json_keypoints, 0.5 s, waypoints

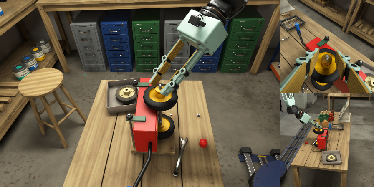R 765 -64 1031, 60 46 -66, 61 -79 0, 50. Base. Camera 764 428 1453, 11 -72 -69, -99 -9 -7
{"arm": {"points": [693.1, -118.7, 1110.3, 743.2, -35.9, 1031.1, 786.0, -91.8, 1031.1]}, "base": [0.0, 0.0, 0.000]}

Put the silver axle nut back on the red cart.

{"arm": {"points": [659.6, -141.4, 1157.8, 708.1, -64.9, 1072.6, 751.1, -114.0, 1078.1]}, "base": [0.0, 0.1, 0.000]}
